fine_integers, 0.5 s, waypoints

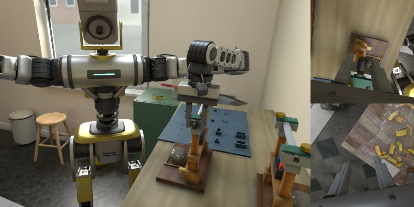R 400 -331 332, 1 0 -100, 94 35 1, 41. L 372 254 253, -1 0 -100, -55 -84 1, 31. Base. Camera 919 -4 532, -91 22 -34, 23 97 2
40044,-33127,33249,17905,25755,64,4056,37152,25367,25259,30066,-8972,-71,3141,0,0,0

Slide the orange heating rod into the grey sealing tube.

40043,-33127,33252,17905,25755,64,4056,36592,25341,29940,30067,-8973,-73,3141,-9,-1,0
